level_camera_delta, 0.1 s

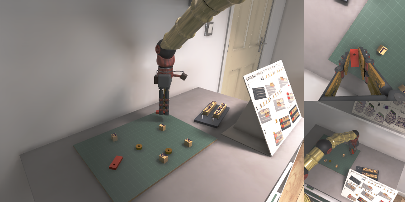R 57 382 766, 0 100 1, -19 1 -98, 24. Base. Camera 445, 0 40 91, 100 1 0

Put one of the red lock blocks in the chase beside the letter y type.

R519490500500523500494 B500500500
